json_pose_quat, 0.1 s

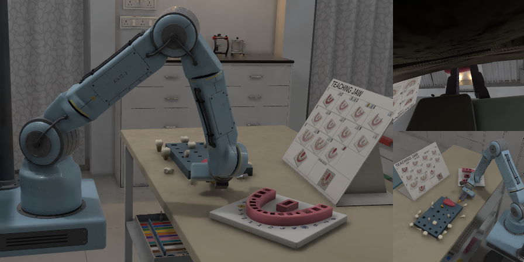R 497 23 21, 15 83 -53, -98 18 0, 19. Base. Camera 41 -1372 494, 26 94 -23, 96 -26 3
{"arm": {"position": [0.497, 0.023, 0.021], "rotation": [0.370, -0.562, 0.672, 0.309], "gripper": 0.019}, "base": [0.000, 0.000, 0.000]}

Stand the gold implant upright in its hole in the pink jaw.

{"arm": {"position": [0.499, 0.031, 0.016]}}
